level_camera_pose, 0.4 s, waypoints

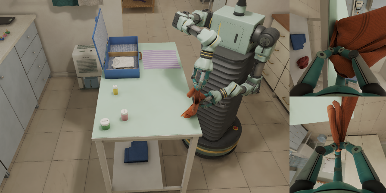R 267 746 920, -21 89 -41, 80 -9 -59, 1, tips 0 -5 148, 8 7 148, -8 6 149. L 322 983 1043, -92 27 -27, -8 -82 -56, 3, tips 0 3 147, 0 -7 147, -15 11 149. Base. Camera 1855, 0 66 75, 100 1 0
R567687480479589459580491441001t500500500i500500500m500500500 L580746511408527473492418444003t500500500i500500500m500500500 B500500500

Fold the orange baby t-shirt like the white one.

R568685480479588458580491441049t500532476i463477464m538476461 L584745515407527476491418443056t500469475i467526462m550509457 B500500501
